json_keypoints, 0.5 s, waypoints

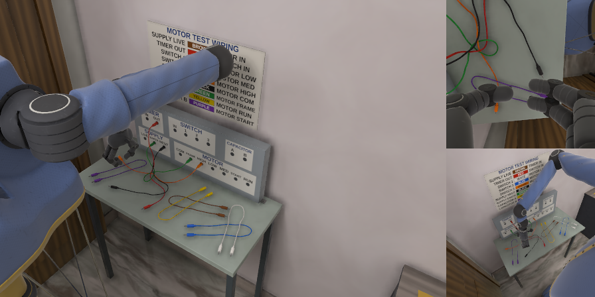R 564 25 139, 3 11 -99, -94 34 1, 22, tips 0 -23 158, 15 21 160, -15 21 160. Camera -417 -861 1178, 73 30 -61, 40 -91 3
{"arm": {"points": [559.8, 12.8, 257.8, 583.2, 18.4, 138.4, 544.2, 32.5, 138.7], "thumb": [0.0, -22.7, 158.1], "index": [15.2, 21.2, 159.9], "middle": [-15.2, 21.4, 160.0]}}

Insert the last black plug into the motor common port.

{"arm": {"points": [519.4, 25.2, 161.8, 536.6, 41.2, 42.2, 495.5, 32.7, 42.6], "thumb": [0.0, -22.1, 158.4], "index": [15.2, 21.4, 159.8]}}
